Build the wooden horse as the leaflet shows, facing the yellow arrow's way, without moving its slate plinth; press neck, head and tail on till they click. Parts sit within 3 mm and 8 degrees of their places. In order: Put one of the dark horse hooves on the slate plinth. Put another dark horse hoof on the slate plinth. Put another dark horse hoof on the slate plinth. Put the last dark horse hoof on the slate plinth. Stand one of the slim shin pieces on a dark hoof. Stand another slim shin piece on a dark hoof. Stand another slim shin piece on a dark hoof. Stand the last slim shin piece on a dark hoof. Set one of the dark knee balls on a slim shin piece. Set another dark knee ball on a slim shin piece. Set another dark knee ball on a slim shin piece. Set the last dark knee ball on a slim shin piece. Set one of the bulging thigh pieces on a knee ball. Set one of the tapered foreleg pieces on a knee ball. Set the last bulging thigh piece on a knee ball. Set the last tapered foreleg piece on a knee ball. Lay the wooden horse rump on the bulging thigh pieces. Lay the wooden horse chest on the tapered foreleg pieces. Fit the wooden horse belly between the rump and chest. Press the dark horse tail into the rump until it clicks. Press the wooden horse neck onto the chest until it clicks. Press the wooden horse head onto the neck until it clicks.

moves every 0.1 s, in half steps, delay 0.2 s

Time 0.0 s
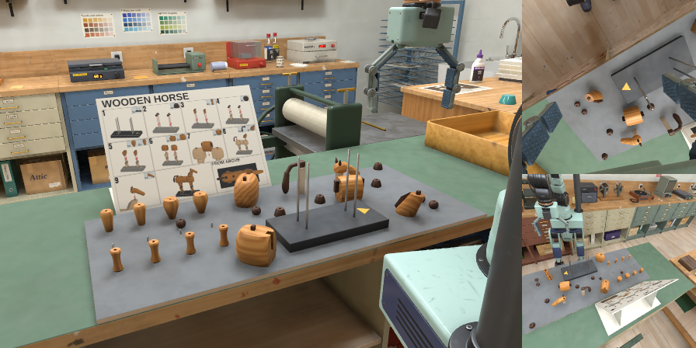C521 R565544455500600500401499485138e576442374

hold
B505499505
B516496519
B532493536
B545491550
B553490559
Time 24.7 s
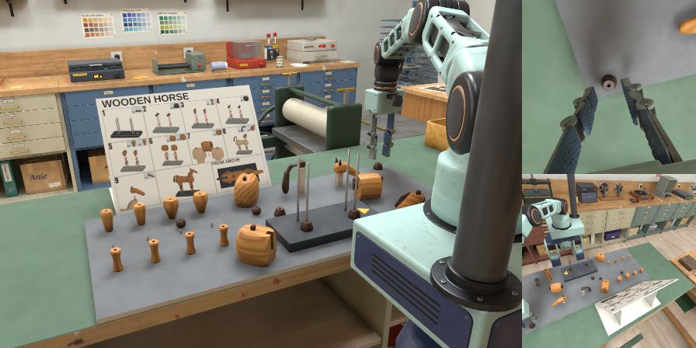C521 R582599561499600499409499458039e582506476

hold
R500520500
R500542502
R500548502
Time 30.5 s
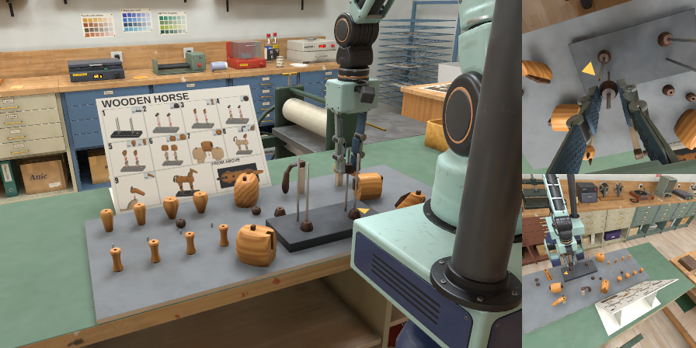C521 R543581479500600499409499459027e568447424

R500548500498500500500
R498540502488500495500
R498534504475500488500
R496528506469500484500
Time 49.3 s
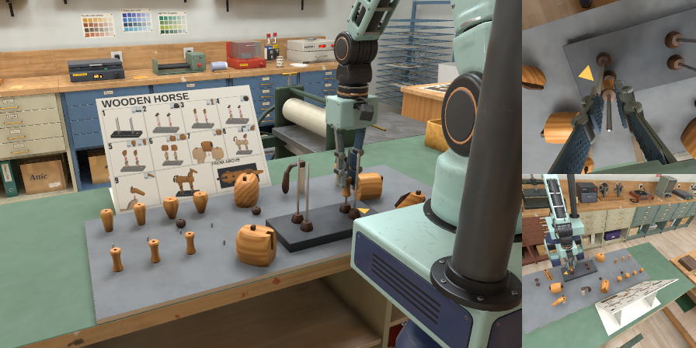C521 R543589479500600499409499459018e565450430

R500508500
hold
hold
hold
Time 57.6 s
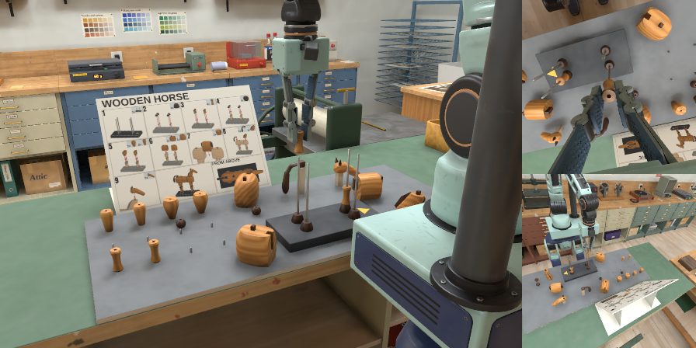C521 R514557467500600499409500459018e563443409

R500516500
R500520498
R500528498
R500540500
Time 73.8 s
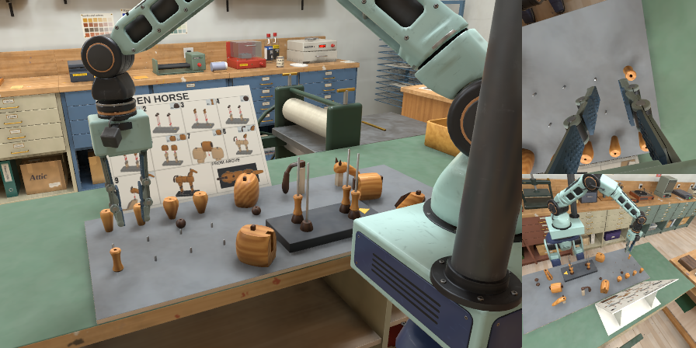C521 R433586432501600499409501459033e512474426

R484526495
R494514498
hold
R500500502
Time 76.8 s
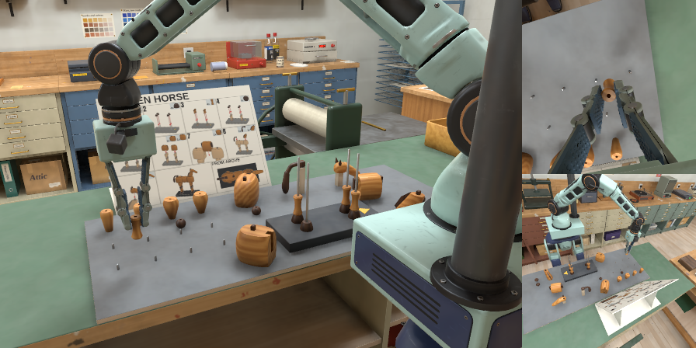C521 R439586434499600500409499459018e515471426

R598460531
R600458529
R598458529
R598460529
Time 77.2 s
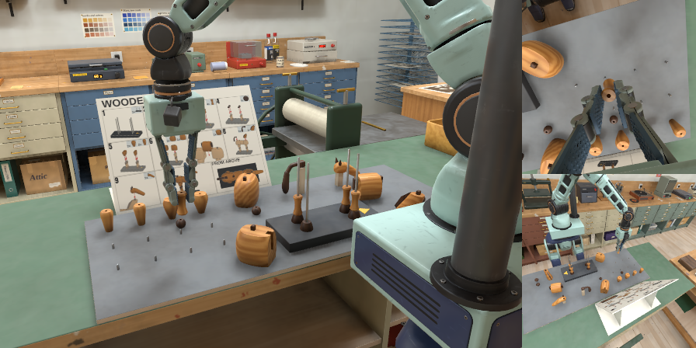C521 R460577440499600500409499459018e532458425

R598460531
R598460531
R598458529
R598458529
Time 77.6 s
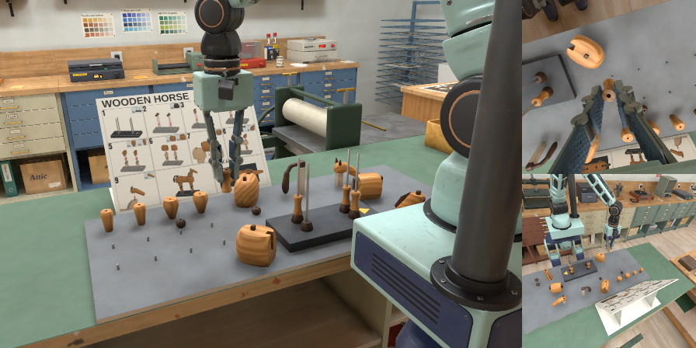C521 R481568446499600500409499459018e548448419

R598458529
R594464529
R586472526
R572484523
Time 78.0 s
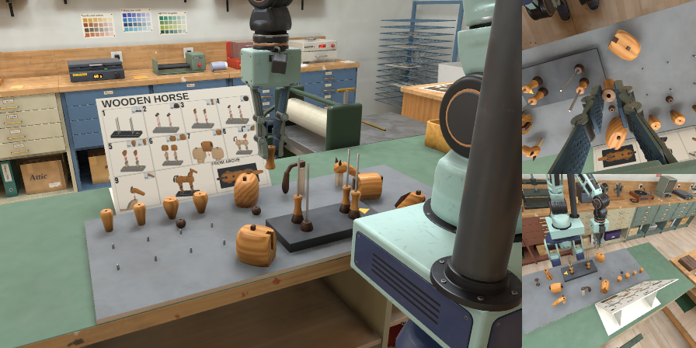C521 R502559453499600500409499459018e561442407

R547504515
R525516508
R510512503
hold
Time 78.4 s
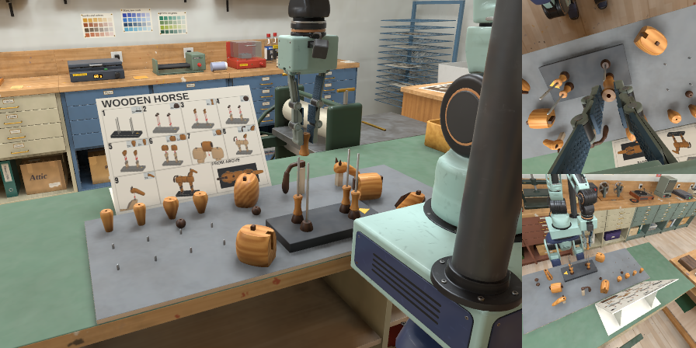C521 R517556457499600499409499459018e566441400

hold
hold
R498506500502500498500
R498512500502500496500
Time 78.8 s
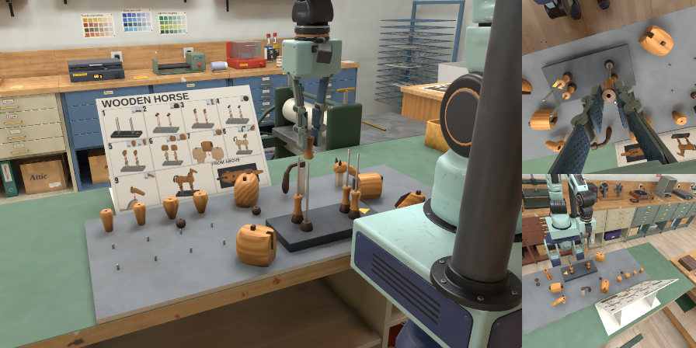C521 R519557458500600499409500459018e566441400

R498516500502500498500
R500516500
R500520498
R500526500
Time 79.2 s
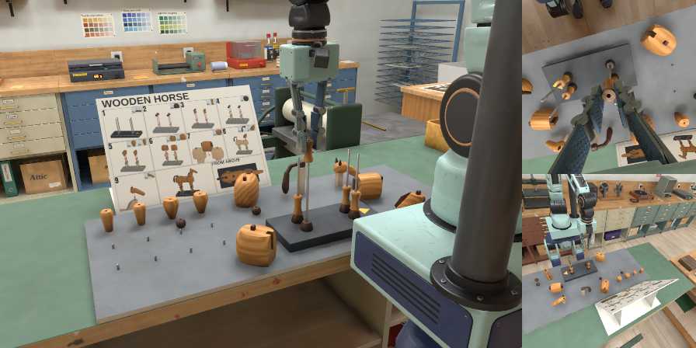C521 R518559458502600500409502458018e565441402

R500540500
R500552500
R500562500
R500566500
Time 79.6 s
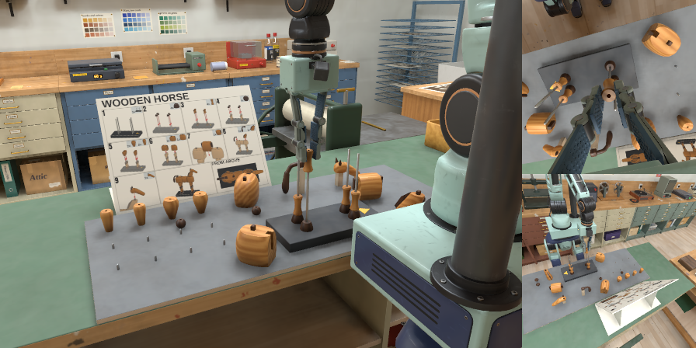C521 R518565458502600500409502459018e564442406

R500566500
R500568500
R500560500e482520549
R500550500e485518541
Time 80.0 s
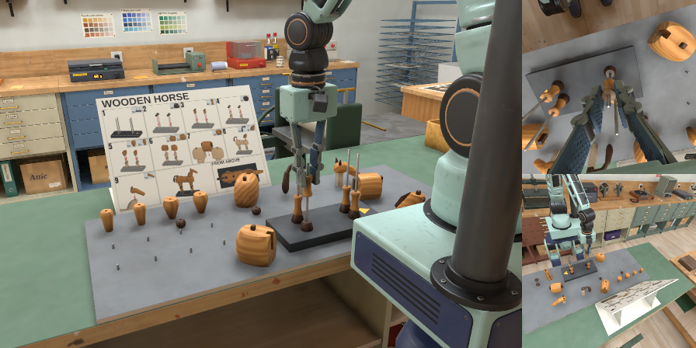C521 R518582458502600500409502459018e559446419

R500536500e488514529
R500524498
R500514500
R500508500
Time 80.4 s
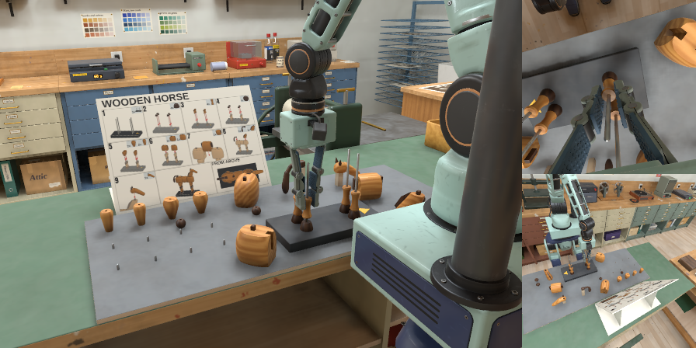C521 R518591458502600501409502459018e556449425

hold
hold
R500500500500500500517
hold
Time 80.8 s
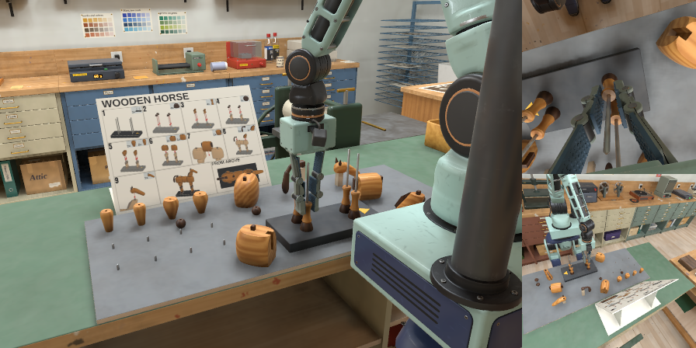C521 R518593458502600501409502459018e555450427

hold
hold
hold
hold
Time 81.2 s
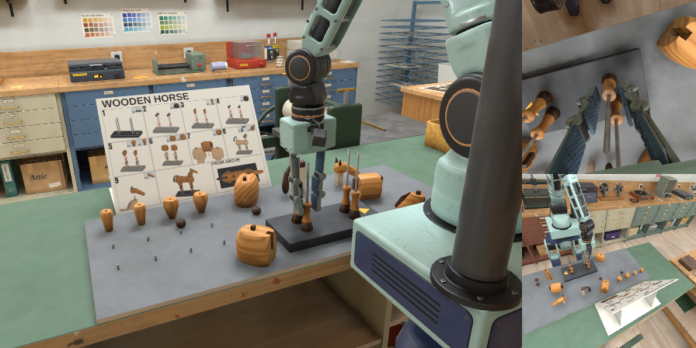C521 R518593458502600501409502459035e555450427

R500486500
R500460500
R500428500
R500404500
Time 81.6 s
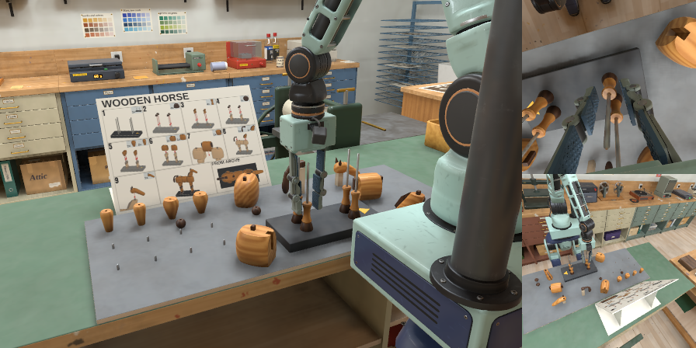C521 R518591458502600501409502459036e556449426

R500396500
R500390500
R478412506
R441454512
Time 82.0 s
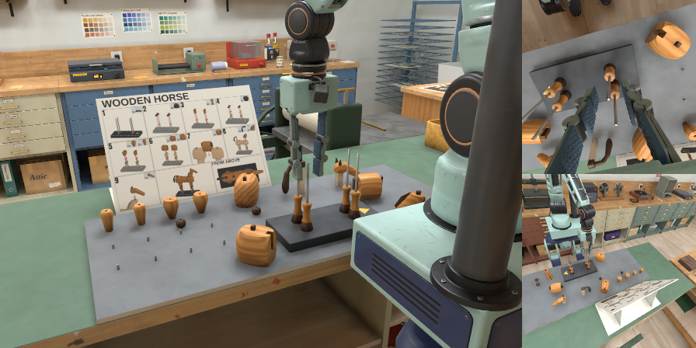C521 R518570458501600501409502459036e563443411

R411498520
R401532521
R401548519498500502500
R403554519
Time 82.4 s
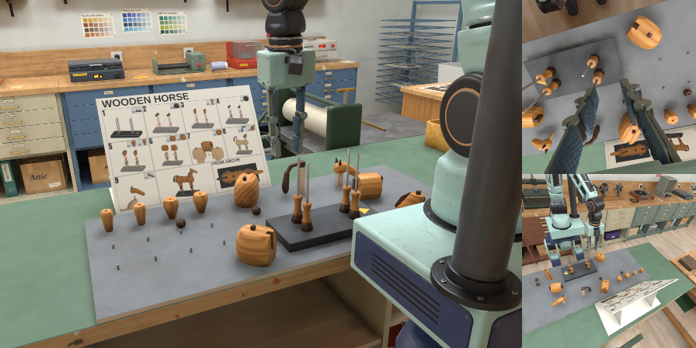C521 R502564461502600500409502459036e558445416

R403554519
R403554519
R403554519
R405554519
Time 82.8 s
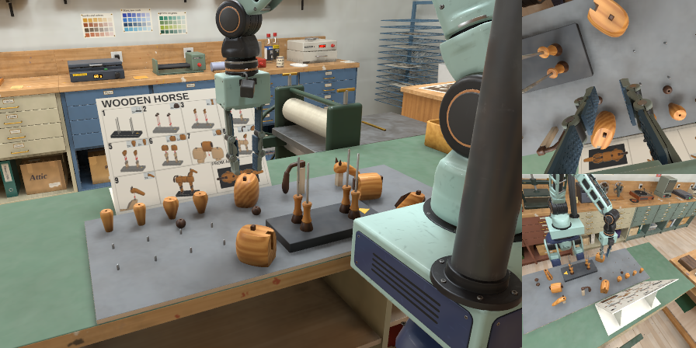C521 R484574465502600499409501459036e548452428

R407554521500500504500
R407554521
R413554518
R423554516
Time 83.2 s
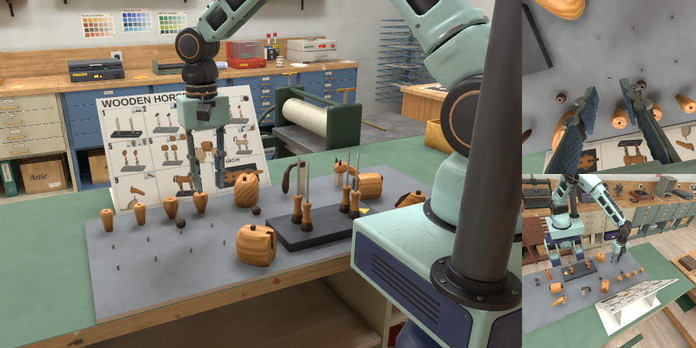C521 R464585469501600499409500459036e532465438

R445550512
R469544508
R484530505
R496512502
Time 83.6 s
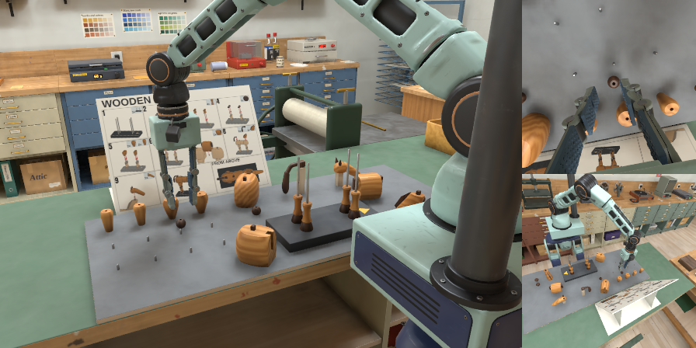C521 R450596471501600499409500459036e519480443

hold
hold
hold
R498520500
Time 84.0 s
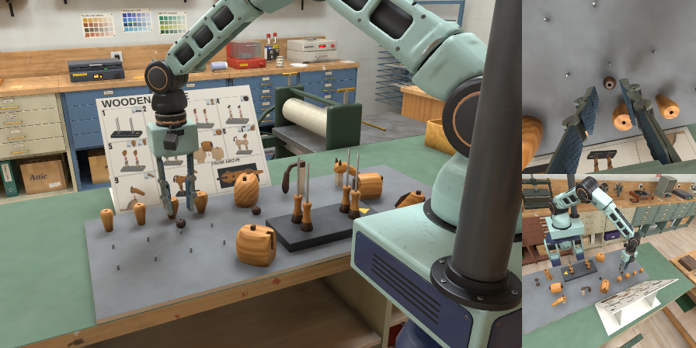C521 R449599472500600499409500459036e518482443

R498538500
R500542500e495522512
R500532498
R500522498
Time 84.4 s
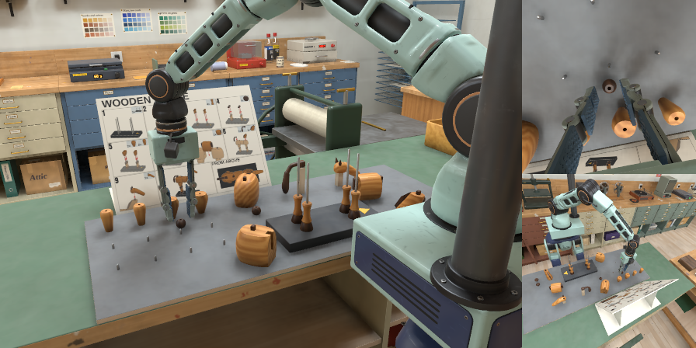C521 R448605472500600499409500459036e516486445

R500516500
hold
hold
R500500500
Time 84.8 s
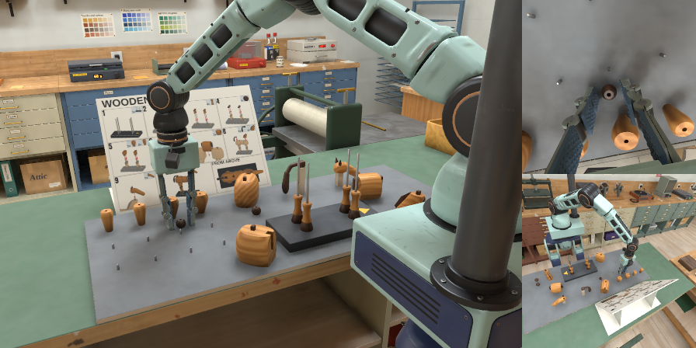C521 R448609472500600499409500459036e515488446

hold
R500500500500500500481
hold
hold
hold
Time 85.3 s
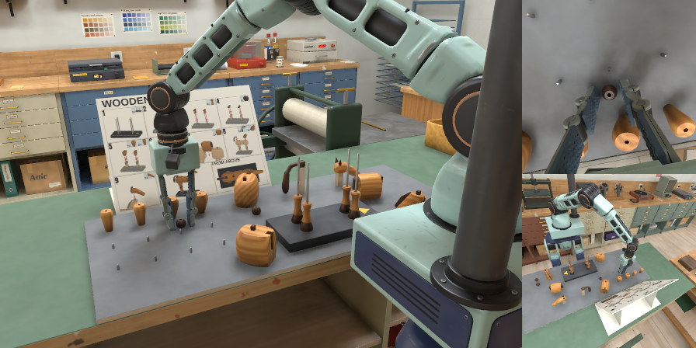C521 R448609472500600499409500459029e515488446

R500500500500500500491
hold
R500496500
R504474500
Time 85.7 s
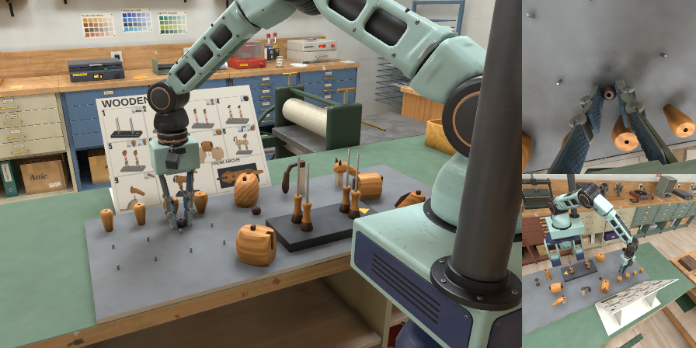C521 R448608472500600499409500459021e515488446

R510446497
R532422494
R553416490
R571420487
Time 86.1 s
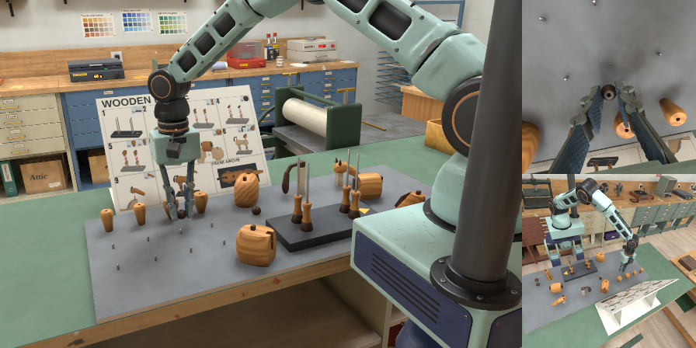C521 R450601471500600500409500459021e518484445

R583428482
R589440482
R595446481
R599450481
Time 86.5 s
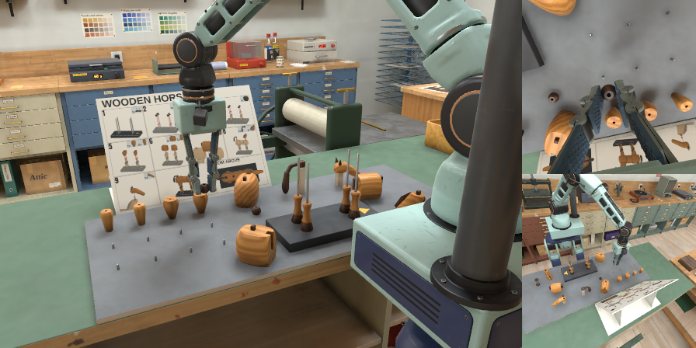C521 R466584468499600500409499459021e531467439

R599450479
R599452479498500498500
R599452479
R599454481
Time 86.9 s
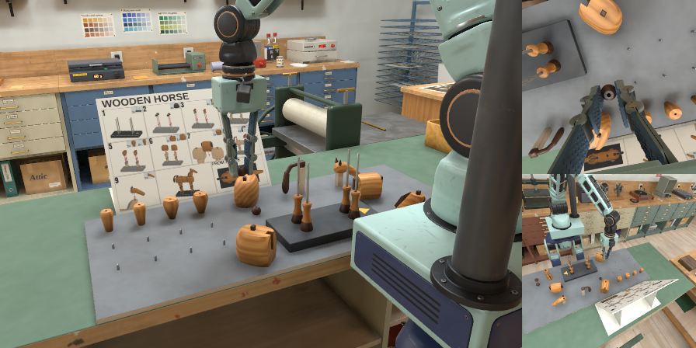C521 R487573464499600500409499459021e547453429

R599454481
R591462481
R577474482
R555494488
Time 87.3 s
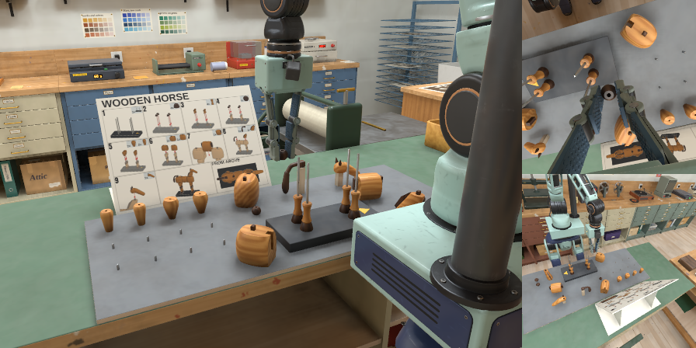C521 R508563460499600500409499459021e561444413

R534512494
R514512499
R504504500
R500500500
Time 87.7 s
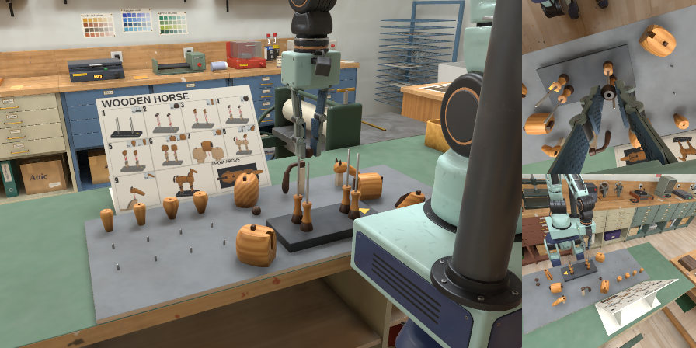C521 R518563458499600499409499459021e565441404

hold
hold
R500506500502500502500
R500512500504500502500
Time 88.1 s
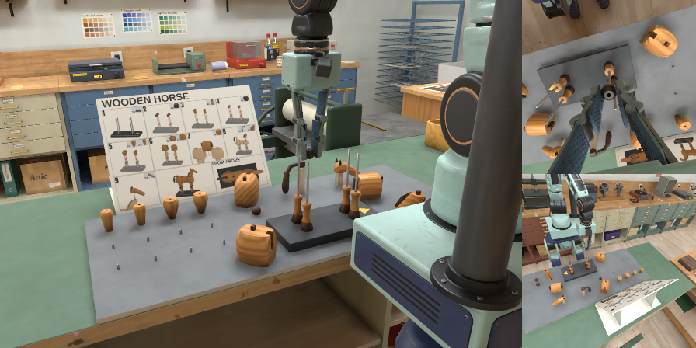C521 R519563458500600499409499459021e565441404

R500514500504500502500
R498516498
R498524500
R500534500
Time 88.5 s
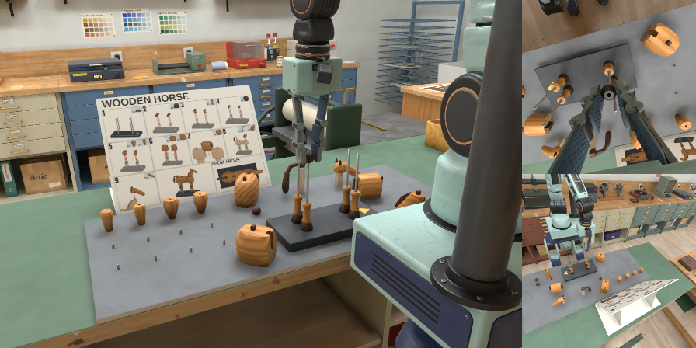C521 R519565458499600502409499459021e565441404

R500550500
R500560500
R500562500
R500560500
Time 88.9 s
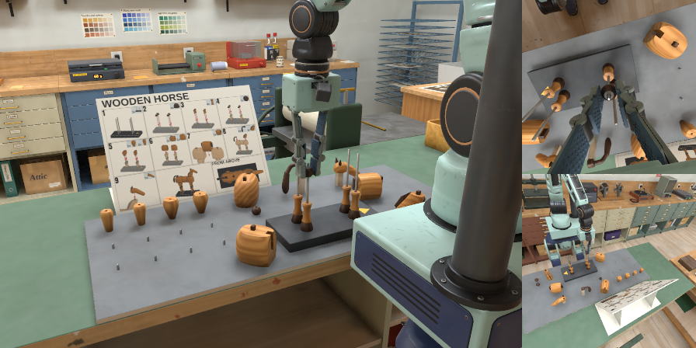C521 R518574458499600501409499459021e563443410

R500546500e491516541
R500530500
R500518500
R500512498
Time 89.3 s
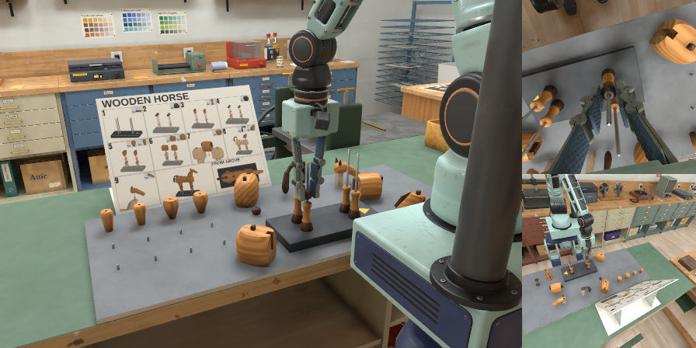C521 R518586458499600501409500459021e560446420

hold
hold
hold
R500502500500500500514
hold
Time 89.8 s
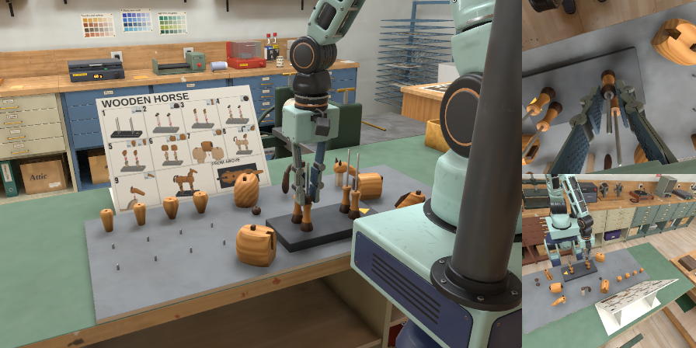C521 R518588458499600502409500459021e559447422

hold
hold
R500484502
R500460502
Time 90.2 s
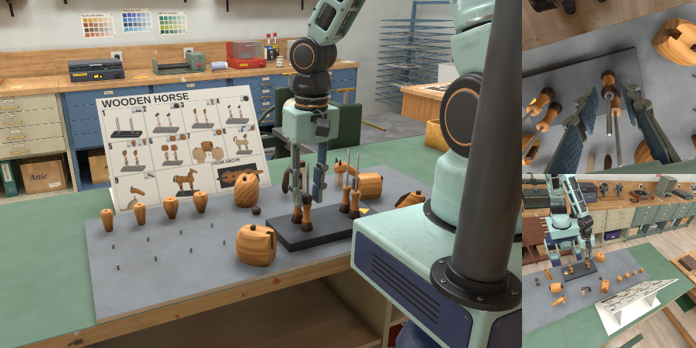C521 R518588458499600502409500459035e559447422

R498434502
R494414504
R487406515498500498500
R476410526
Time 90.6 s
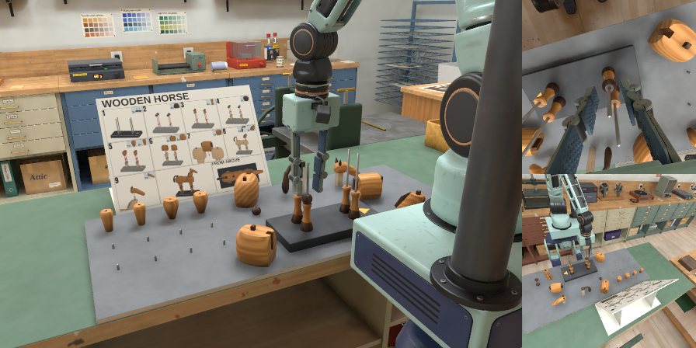C521 R518580458498600502409499459035e562445416

R461436543
R444478560498500500500
R439518569
R439546567
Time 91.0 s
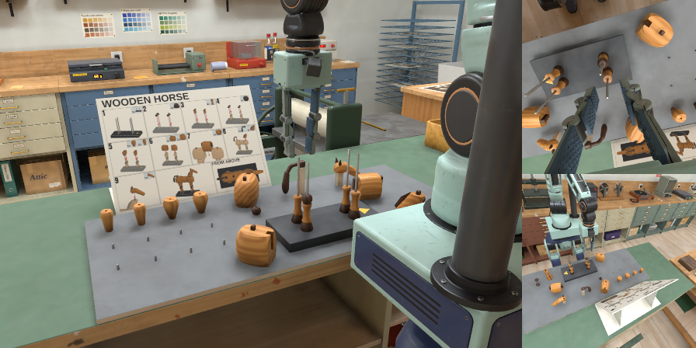C521 R513561463499600502409500458035e564443409

R444562558500500500500
R450572552
R455582547500500500500
R463588539
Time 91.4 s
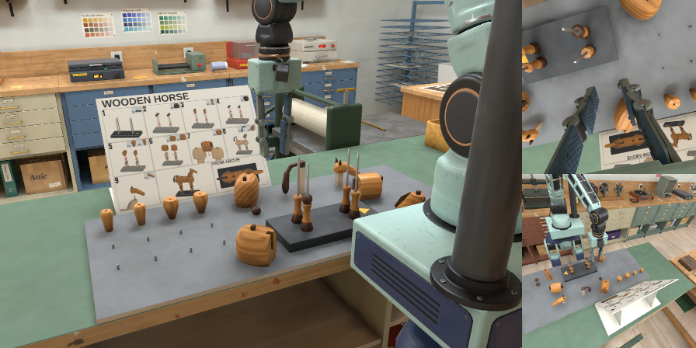C521 R499571478500600499409500459035e554453433

R472590530
R483584519
R491568509
R496550504
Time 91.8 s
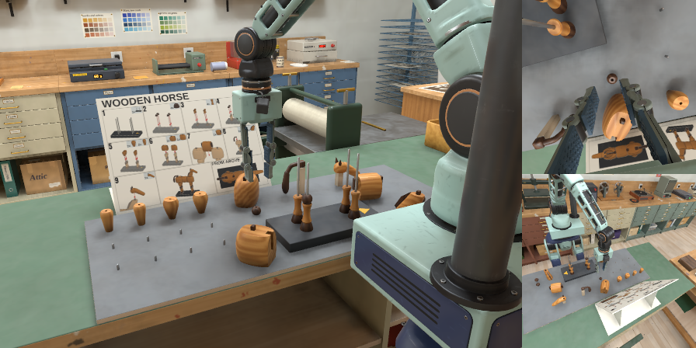C521 R492587485500600499409500459035e546463444

R498532502
hold
R500502498
hold
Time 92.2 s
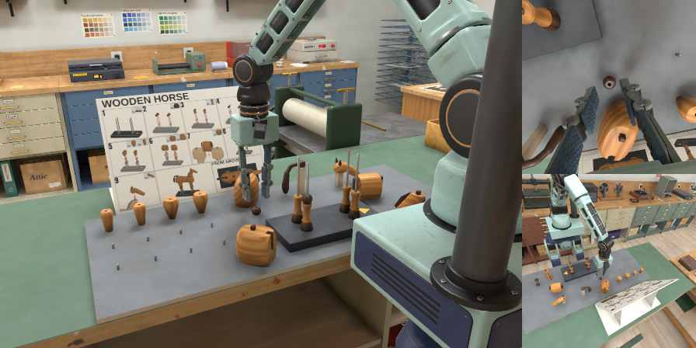C521 R491599487500600499409500459035e542469449

R500500500
R500510500e505508510
R500528500498500500500e499516516
R500538500e491520517
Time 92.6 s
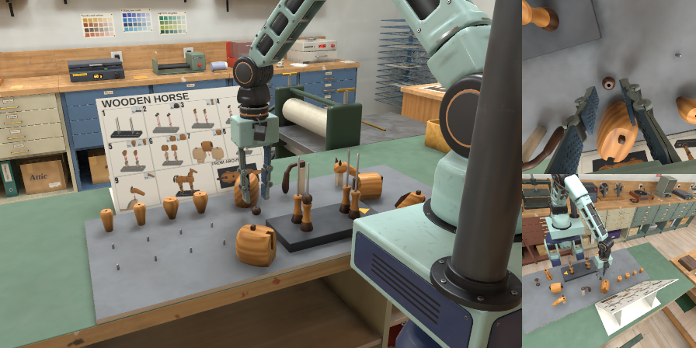C521 R491599487500600500409500459035e542469448

R500536500
R500526500
R500518500
R500512500
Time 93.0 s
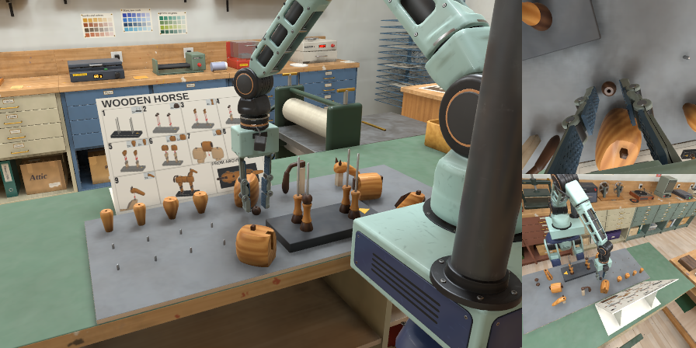C521 R491606487500600499409499459035e541473452

hold
hold
hold
R500500500500500500481
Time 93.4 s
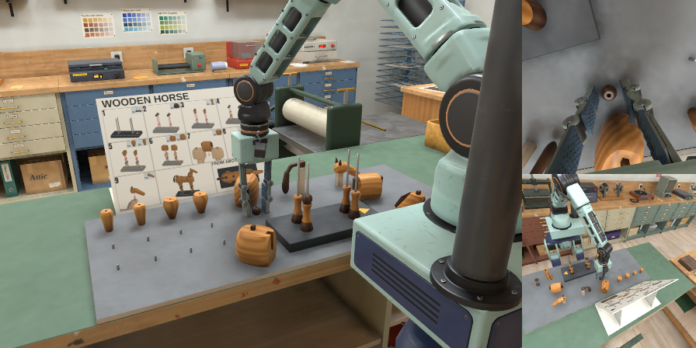C521 R491609487500600499409499459035e540474453

hold
hold
hold
hold
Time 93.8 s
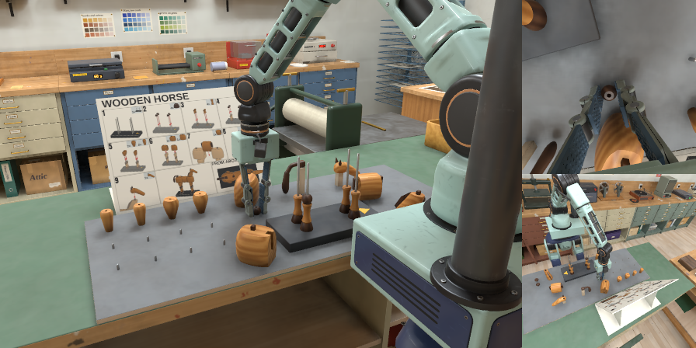C521 R491609487500600499409499459022e540474453

R500500500500500500492
R502486500
R502462500
R508434493
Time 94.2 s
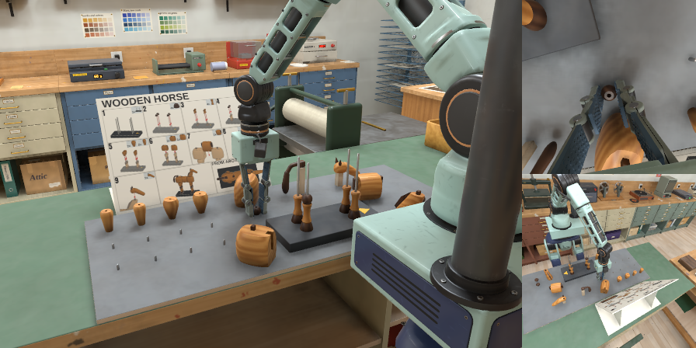C521 R491608487500600499409499459021e540474453

R515414487
R524404478
R534408471
R538412467
